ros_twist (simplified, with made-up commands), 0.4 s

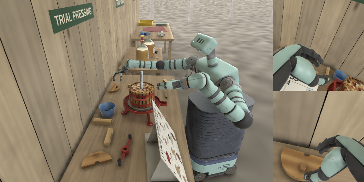R 781 -442 85, 27 33 -90, 78 -63 0, 57, tips 12 5 104, 20 74 105, 5 74 105. L 602 271 370, 31 -85 -43, -94 -34 0, 30, tips 13 -18 104, 20 -60 105, 5 -61 105. Base. Camera 910 1093 816, -17 -86 -48, -98 21 -2

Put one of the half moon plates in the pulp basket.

right_twist: {linear: {x: 0.006, y: 0.010, z: -0.029}, angular: {x: 0.00, y: 0.00, z: 0.00}}
right_gripper: {position: 0.045}
right_thumb: {thumb_x: 0.002, thumb_y: 0.015, thumb_z: 0.000}
right_index: {index_x: 0.001, index_y: -0.017, index_z: 0.000}
right_middle: {middle_x: 0.000, middle_y: -0.011, middle_z: 0.000}
left_twist: {linear: {x: 0.000, y: 0.000, z: 0.000}, angular: {x: 0.00, y: 0.00, z: 0.00}}
left_gripper: {position: 0.030}
left_thumb: {thumb_x: 0.000, thumb_y: 0.000, thumb_z: 0.000}
left_index: {index_x: 0.000, index_y: 0.000, index_z: 0.000}
left_middle: {middle_x: 0.000, middle_y: 0.000, middle_z: 0.000}
cmd_vel: {linear: {x: 0.000, y: 0.000}, angular: {z: 0.000}}
